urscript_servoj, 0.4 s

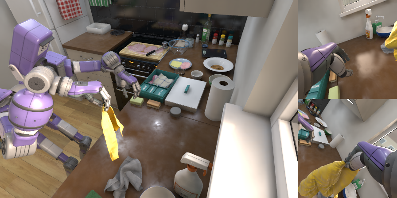R joints 122 31 -35 84 63 -90 1, 625 -150 327, 38 4 -92, 75 57 33, 0, tips 13 44 123, 22 49 125, 2 49 126, -12 47 122. L joints 107 38 -48 102 59 -83 53, 609 101 164, 12 -31 -94, -99 5 -14, 35, tips 15 -22 124, 21 -72 126, 4 -72 125, -13 -72 122. Torso joints 369. Base. Camera 934 -534 754, -25 71 -66, 96 29 -5
servoj([2.1307, 0.5435, -0.6166, 1.4726, 1.1058, -1.5739, 0.0161]) # right
rq_move(255) # right
set_thumb([0.013, 0.044, 0.123]) # right
set_index([0.022, 0.049, 0.125]) # right
set_middle([0.002, 0.049, 0.126]) # right
set_ring([-0.012, 0.047, 0.122]) # right
servoj([1.8700, 0.6654, -0.8444, 1.7762, 1.0257, -1.4543, 0.9261]) # left
rq_move(162) # left
set_thumb([0.015, -0.022, 0.124]) # left
set_index([0.021, -0.072, 0.126]) # left
set_middle([0.004, -0.072, 0.125]) # left
set_ring([-0.013, -0.072, 0.122]) # left
set_torso([0.369])
set_base([0.000, 0.000, 0.0000])

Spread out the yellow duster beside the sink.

servoj([2.1239, 0.5346, -0.5750, 1.3923, 1.2408, -1.5422, -0.2602]) # right
set_thumb([0.020, 0.080, 0.103]) # right
set_index([0.018, 0.026, 0.113]) # right
set_middle([0.006, 0.036, 0.118]) # right
servoj([1.7577, 0.7050, -0.7522, 1.7409, 1.1291, -1.2943, 0.9263]) # left
